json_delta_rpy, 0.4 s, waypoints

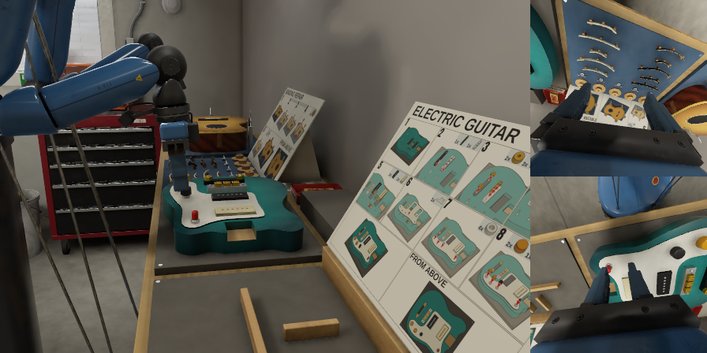R 270 -201 1005, 8 -2 -100, 14 99 -1, 34. L 353 286 1056, 37 0 -93, 0 100 0, 94. Base. Camera 151 -1036 1260, 32 90 -28, 94 -33 1

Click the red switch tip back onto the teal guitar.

{"right": {"position": {"x": -28.1, "y": 41.1, "z": 10.7}, "rotation": {"roll": -0.2, "pitch": -3.3, "yaw": 0.0}, "grip": 0.85}, "left": {"position": {"x": -0.7, "y": -0.3, "z": 0.4}, "rotation": {"roll": 0.0, "pitch": 0.1, "yaw": 0.0}}, "base": {"forward": -0.2, "left": -0.1, "turn_left": 0.0}}
